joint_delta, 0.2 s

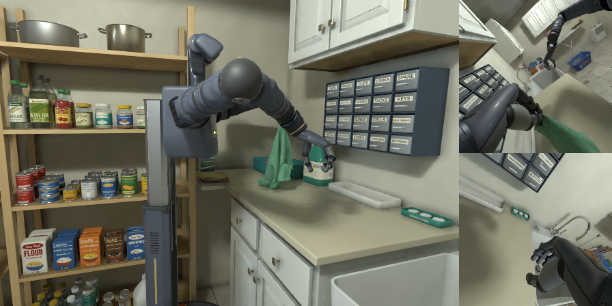R joints 109 57 -112 130 52 -68 83, 499 -195 1122, 9 0 -100, 100 1 9, 27, tips 15 26 125, 21 68 125, 4 68 125, -12 68 122, -27 70 110. L joints 108 89 -91 113 137 -63 -46, 425 287 1256, 13 -32 -94, -36 86 -35, 0, tips 14 -40 125, 21 -51 126, 4 -49 125, -13 -47 122, -28 -49 109. Torso joints 807. Base. Camera 288 -1078 1286, -9 99 -13, 100 10 1

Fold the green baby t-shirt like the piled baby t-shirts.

Rt500500500i500500500m500500500r500500500l500500500 L496488508535474576563500t502484494i499511496m500503499r500499500l500499500 B500500500
